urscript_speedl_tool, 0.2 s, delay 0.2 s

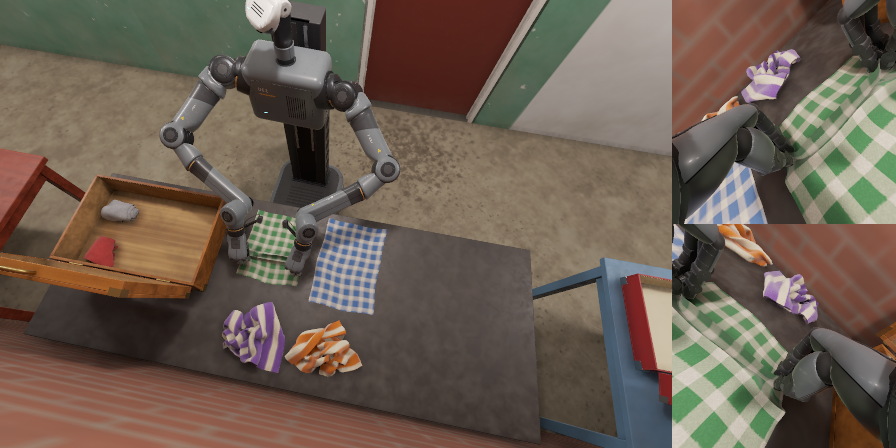R -322 1215 370, 1 100 0, -4 0 -100, 0, tips 17 39 124, 24 51 125, 6 50 124, -13 47 121. L -129 1215 332, 0 100 1, 37 -1 93, 0, tips 15 -39 124, 24 -52 125, 6 -51 125, -13 -48 121. Base. Camera 1999, 2 92 39, 100 -3 0

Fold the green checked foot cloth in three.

speedl(in_tool([0.004, -0.008, -0.087, -0.03, -0.03, -0.03]), a=5) # right
rq_move(255) # right
set_thumb([0.000, 0.000, 0.000]) # right
set_index([0.000, 0.000, 0.000]) # right
set_middle([0.000, 0.000, 0.000]) # right
set_ring([0.000, 0.000, 0.000]) # right
speedl(in_tool([0.006, 0.007, -0.083, 0.01, -0.01, -0.02]), a=5) # left
rq_move(255) # left
set_thumb([0.000, 0.000, 0.000]) # left
set_index([0.000, 0.000, 0.000]) # left
set_middle([0.000, 0.000, 0.000]) # left
set_ring([0.000, 0.000, 0.000]) # left
set_base([0.000, 0.000, 0.00])
